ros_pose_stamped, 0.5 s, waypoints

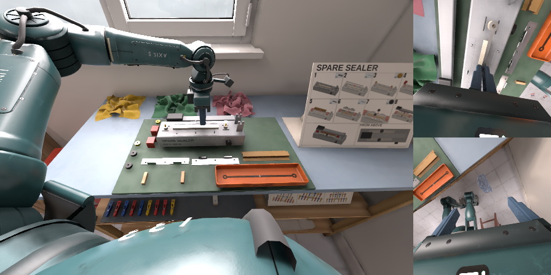R 337 -341 305, 0 1 -100, 0 -100 -1, 110. L 500 166 107, 0 -1 -100, -94 -34 1, 5. Base. Head 18 45. Camera 107 25 438, 67 22 -71, 31 -95 0
right_pose: {position: {x: 0.3369, y: -0.3409, z: 0.3050}, orientation: {x: -1.000, y: 0.000, z: 0.000, w: 0.003}}
right_gripper: {position: 0.1100}
left_pose: {position: {x: 0.5000, y: 0.1662, z: 0.1074}, orientation: {x: 0.817, y: -0.576, z: 0.001, w: 0.005}}
left_gripper: {position: 0.0050}
base: {forward: 0.0000, left: 0.0000, turn_left: 0.000}
head: {pan: 0.313, tilt: 0.784}

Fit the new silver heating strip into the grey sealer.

right_pose: {position: {x: 0.3368, y: -0.3410, z: 0.3052}, orientation: {x: -1.000, y: 0.000, z: 0.000, w: 0.003}}
left_pose: {position: {x: 0.5033, y: 0.1655, z: 0.1037}, orientation: {x: 0.818, y: -0.576, z: 0.004, w: 0.002}}
left_gripper: {position: 0.0000}
base: {forward: -0.0001, left: 0.0001, turn_left: 0.000}
head: {pan: 0.312, tilt: 0.783}
